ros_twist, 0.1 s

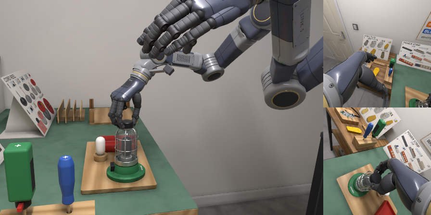R 531 -218 184, 0 -1 -100, 86 50 -1, 31, tips 17 24 124, 24 70 125, 5 70 125, -10 41 57, -21 41 52. L 500 105 423, 42 -47 -78, -80 -59 -7, 96, tips 15 12 123, 21 -106 124, 4 -106 125, -13 -107 122, -28 -104 102. Base. Camera 623 548 423, -25 -94 -23, -97 24 5

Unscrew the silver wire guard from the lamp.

right_twist: {linear: {x: 0.000, y: 0.000, z: 0.000}, angular: {x: -0.02, y: -0.05, z: 1.82}}
right_gripper: {position: 0.016}
right_thumb: {thumb_x: 0.000, thumb_y: 0.000, thumb_z: 0.000}
right_index: {index_x: 0.000, index_y: 0.000, index_z: 0.000}
right_middle: {middle_x: 0.000, middle_y: 0.000, middle_z: 0.000}
right_ring: {ring_x: 0.000, ring_y: 0.000, ring_z: 0.000}
right_little: {little_x: 0.000, little_y: 0.000, little_z: 0.000}
left_twist: {linear: {x: 0.000, y: 0.000, z: 0.000}, angular: {x: 0.00, y: 0.00, z: 0.00}}
left_gripper: {position: 0.096}
left_thumb: {thumb_x: 0.000, thumb_y: 0.000, thumb_z: 0.000}
left_index: {index_x: 0.000, index_y: 0.000, index_z: 0.000}
left_middle: {middle_x: 0.000, middle_y: 0.000, middle_z: 0.000}
left_ring: {ring_x: 0.000, ring_y: 0.000, ring_z: 0.000}
left_little: {little_x: 0.000, little_y: 0.000, little_z: 0.000}
cmd_vel: {linear: {x: 0.000, y: 0.000}, angular: {z: 0.00}}
